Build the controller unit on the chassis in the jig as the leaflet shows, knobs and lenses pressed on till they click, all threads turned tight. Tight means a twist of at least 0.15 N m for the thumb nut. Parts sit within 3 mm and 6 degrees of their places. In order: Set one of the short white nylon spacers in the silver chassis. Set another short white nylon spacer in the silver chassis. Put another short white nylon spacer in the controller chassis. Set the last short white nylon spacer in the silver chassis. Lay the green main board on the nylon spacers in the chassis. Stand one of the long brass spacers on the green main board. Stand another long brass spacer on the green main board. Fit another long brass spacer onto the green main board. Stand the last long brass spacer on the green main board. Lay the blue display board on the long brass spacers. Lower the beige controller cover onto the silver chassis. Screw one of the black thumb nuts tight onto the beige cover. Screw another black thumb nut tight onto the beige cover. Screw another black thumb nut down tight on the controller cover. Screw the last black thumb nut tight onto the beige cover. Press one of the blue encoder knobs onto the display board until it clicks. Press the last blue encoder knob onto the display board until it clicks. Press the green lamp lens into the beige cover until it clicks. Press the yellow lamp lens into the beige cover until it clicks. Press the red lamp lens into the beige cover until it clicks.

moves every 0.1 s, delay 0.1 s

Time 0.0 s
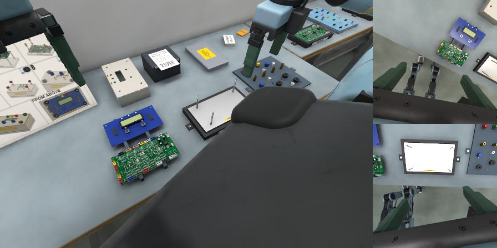C554 R545565342500600500571500570110e614538324 L451545292500600501571500571110e410504228 E454553

hold
B500499499
B499496498
B499491495
B498486493
B498483491
B497479488
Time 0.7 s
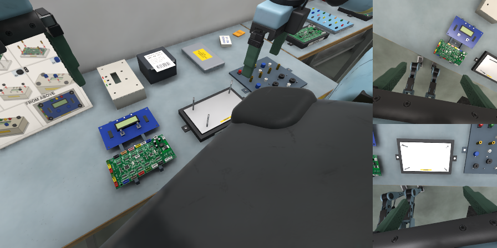C554 R545565342501600500571500570110e614538325 L451545292500600501571499571110e410504228 E454553

B496475486
B496472485
B496470484
B495467482
B494466481
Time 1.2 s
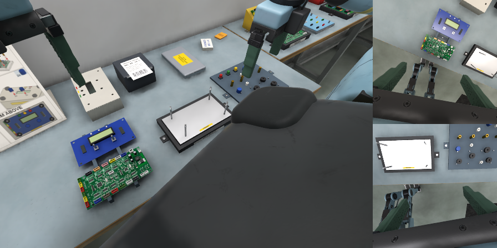C554 R545565342500600500571500570110e616538325 L451545292500600501571500571110e411504230 E454553

B494464480
B495463480
B495464480
B494464480
B494464480
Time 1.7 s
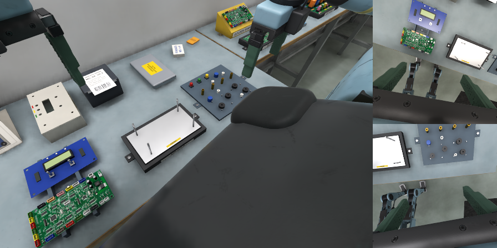C554 R544566342500600500571500570110e614538324 L451545292500600501571500571110e409504228 E454553

B495465481
B495467482
B496470483
B496473485
B496475486
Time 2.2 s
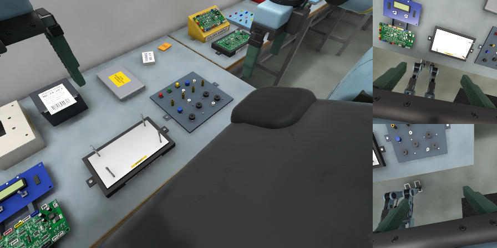C554 R544566342500600500571500570110e613538324 L451545292500600501571500571110e409504228 E454553

B497478488
B498482490
B498487493
B498491495
B499495497
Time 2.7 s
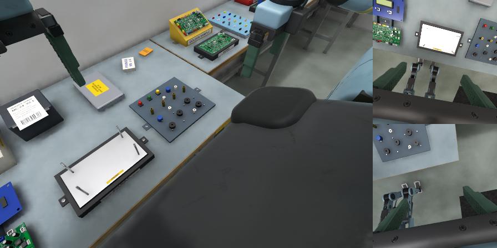C554 R544566342500600500571500570110e613538324 L451545292500600501571500571110e409504227 E454553

hold
hold
hold
hold
hold
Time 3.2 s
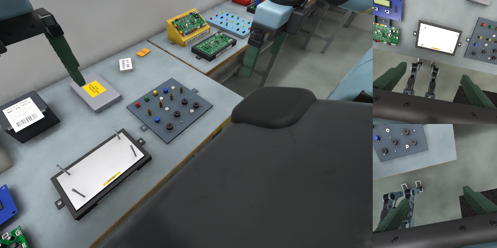C554 R545565342500600500571500570110e614538324 L451545292500600501571500571110e410504228 E454553

hold
hold
E501500
E515499
E543497
E577495
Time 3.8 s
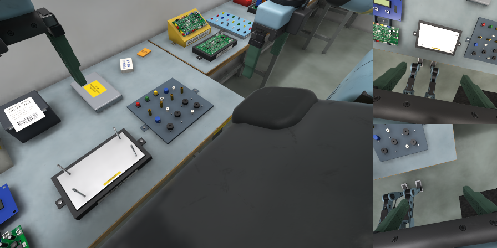C554 R546565341500600500572500569110e615538323 L452545293500600501572500570110e410504229 E455553

E606493
E624492
E627492
E615492
E587494
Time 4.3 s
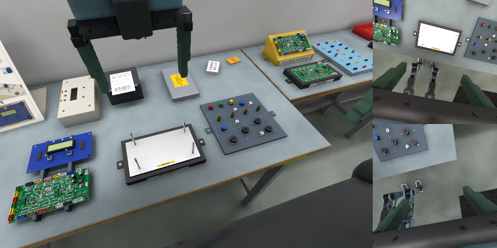C552 R596566301500600500598500522110e646539249 L490545308500600501597500523110e421504275 E486551

E552496
hold
hold
hold
hold
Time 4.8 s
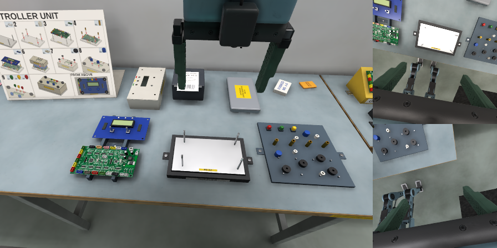C551 R613567268500600500600500492110e644539204 L514546307500600501600500492110e438505297 E504550

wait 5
R501501500
R501501500500501501500
R501502500
R502502500500501501500
R502502501500502501500
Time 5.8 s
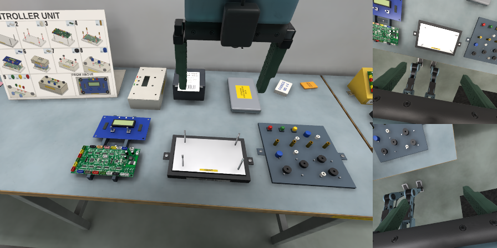C551 R613567268499600500600501490110e644539203 L514546307500600501600500492110e439505297 E504550

R502502501e501503499
R503503501500502501500e501504498
R503504501501502502500e500504497
R503504501501502502500e501505497
R503504500500502502500e501506498
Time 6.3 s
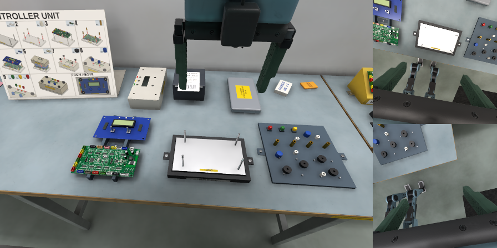C551 R615569268497600500599504487110e644541202 L514546307500600501600500492110e439505297 E504550

R503505501500502502500e500504497
R503506501500502502500e501504497
R503507501500503503500e500507497 Le499500500
R503507502501503503500e498508496
R503508503501503503500e498508497
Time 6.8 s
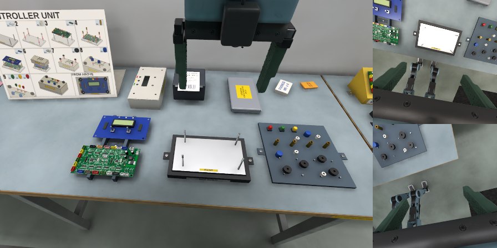C551 R616572269492600501598508482110e644544200 L514546307501600501600500492110e439505297 E504550

R502509502500503504500e499508497
R501509503500502504500e499509498
R501510503500502504500e499511499
R501510504501503504500e499512498
R500511505501502504500e499512499
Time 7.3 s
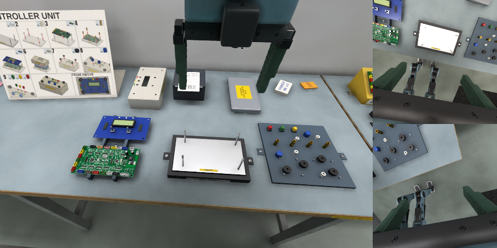C551 R617578271483599503596517477110e643550199 L514546307500600501600500492110e439505297 E504550

R499512506500502505500e499512502
R498512507500502505500e499512502
R496513507501501505500e498514504
R495514507501501505500e498514504
R494514509501501505500e498514506
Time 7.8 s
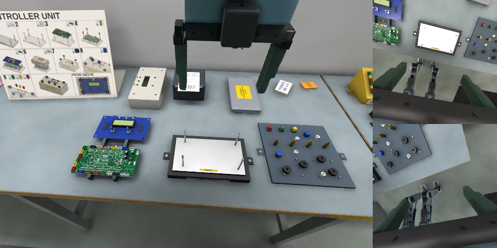C551 R616585274475597504593525475110e643556200 L514546307500600501600500492110e439505297 E504550

R493513510501500505500e498514507
R491513511501499505500e498513509
R490514511500499505500e498513510
R488514512500499505500e497515512
R487513513501499505500e497513512
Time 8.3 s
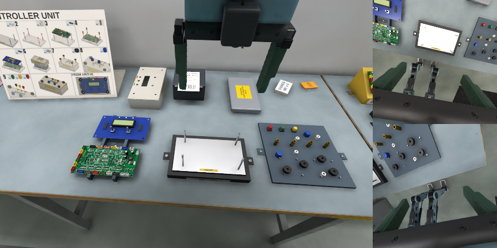C551 R611592280466594504591534476110e642563204 L514546307500600501600500492110e439505297 E504550

R486512514501498504500e497512514
R485512515500497504500e497512516
R483511515501497503500e497509517
R482510515501497503500e497508516
R482509516501496503500e496509519
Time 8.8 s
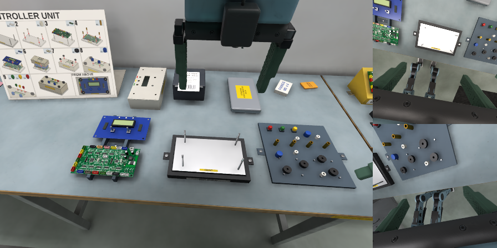C551 R602599288459591503589541481110e640569213 L514546307500600501600500492110e439505297 E504550

R482509516500495502500e496507521
R481508515500495501500e496505521
R481507515501496501500e496503520
R481506515501495500500e497501519
R482505515501495499500e496499522
